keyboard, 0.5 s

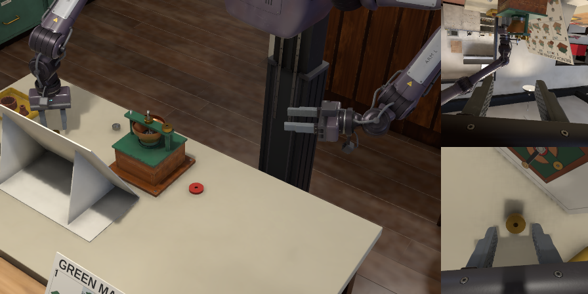R -449 1164 1502, 0 100 0, -99 0 -17, 44. L 205 972 1304, -97 12 21, -21 0 -98, 53. Base. Camera 1200, 2 63 77, 100 -3 0

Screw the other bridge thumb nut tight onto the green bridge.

R> a1 f18 s4
